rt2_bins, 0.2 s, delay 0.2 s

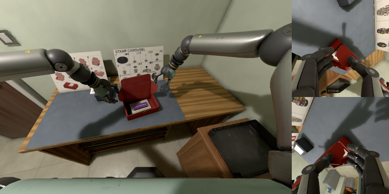R 646 -91 168, -3 43 -90, -36 -84 -39, 36, tips 0 -27 145, 23 26 147, 0 26 147, -23 25 147. L 540 191 168, 27 -35 -90, 82 -40 40, 36, tips 0 28 145, 23 -26 147, 0 -26 147, -23 -26 147. Base. Head 0 48. Camera 134 0 612, 67 0 -75, 0 -100 0

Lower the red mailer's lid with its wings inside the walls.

0 131 143 131 128 123 144 183 128 128 128 128 128 128 128 128 128 128 128 128 140 121 132 132 125 110 180 128 128 128 128 128 128 128 128 128 128 128 128 128 128 128 128 128
